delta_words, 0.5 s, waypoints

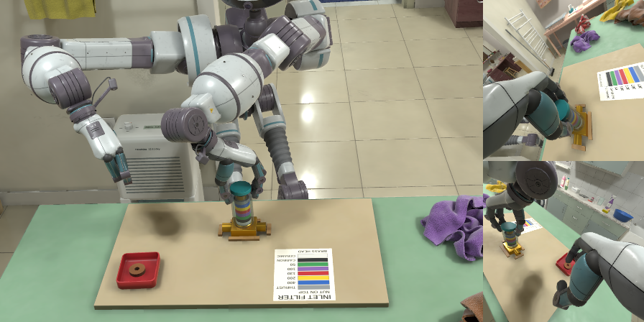R -360 903 1366, 21 97 8, 37 -1 -93, 30, tips 24 24 133, 25 93 135, 8 54 93. L -74 966 1351, 0 100 0, -91 0 -42, 46, tips 21 -23 153, 34 -89 155, 9 -91 154. Camera 1103, -4 54 84, 100 8 0

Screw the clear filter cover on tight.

R right 0 tipaway 0 open 1t500500500i500500500m500500499 L right 1 down 1 cw 43 close 15t501483497i499510498m500509498
